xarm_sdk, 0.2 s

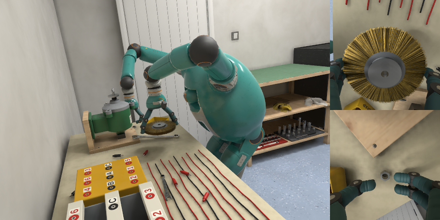R 461 -133 827, 0 -1 -100, 82 -58 0, 30, tips 0 -24 129, 12 23 130, -12 23 131. L 390 194 903, 0 0 -100, 99 16 0, 126, tips 0 80 142, 12 -80 143, -12 -79 144. Base. Camera 613 1166 1282, -25 -92 -29, -95 29 -12
right.set_servo_cartesian([461.5, -133.4, 827.4, 179.9, 0.5, 54.9])
right.set_gripper_position(201)
right.move_thumb(0.0, -24.0, 129.5)
right.move_index(11.5, 22.6, 130.5)
right.move_middle(-11.5, 23.2, 130.6)
left.set_servo_cartesian([390.0, 193.5, 903.3, 180.0, 0.0, 99.1])
left.set_gripper_position(850)
left.move_thumb(0.0, 80.1, 142.3)
left.move_index(11.5, -79.9, 143.4)
left.move_middle(-11.5, -79.1, 143.5)
base.move(0.0, 0.0, 0.0)

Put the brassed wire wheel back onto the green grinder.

right.set_servo_cartesian([461.5, -133.6, 826.9, 179.9, 0.5, 54.8])
right.set_gripper_position(199)
right.move_thumb(0.0, -23.8, 129.4)
right.move_index(11.5, 22.3, 130.4)
right.move_middle(-11.5, 22.9, 130.5)
left.set_servo_cartesian([404.4, 161.0, 953.0, 179.9, -0.2, 80.0])
left.move_thumb(0.0, 62.7, 148.3)
left.move_index(11.5, -65.2, 149.1)
left.move_middle(-11.5, -66.8, 148.0)
